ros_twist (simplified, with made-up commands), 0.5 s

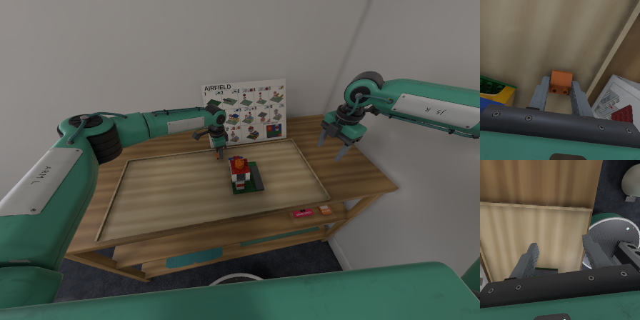R 512 -352 190, 0 1 -100, -94 -33 0, 70. L 698 41 26, -1 0 -100, 96 27 -1, 33. Base. Camera 135 -9 570, 68 -6 -73, -9 -100 0

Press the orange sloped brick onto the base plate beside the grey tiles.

right_twist: {linear: {x: 0.000, y: 0.000, z: 0.000}, angular: {x: 0.00, y: 0.00, z: 0.00}}
right_gripper: {position: 0.070}
left_twist: {linear: {x: -0.007, y: -0.013, z: 0.054}, angular: {x: 0.00, y: 0.00, z: -0.16}}
left_gripper: {position: 0.020}
cmd_vel: {linear: {x: 0.000, y: 0.000}, angular: {z: 0.000}}
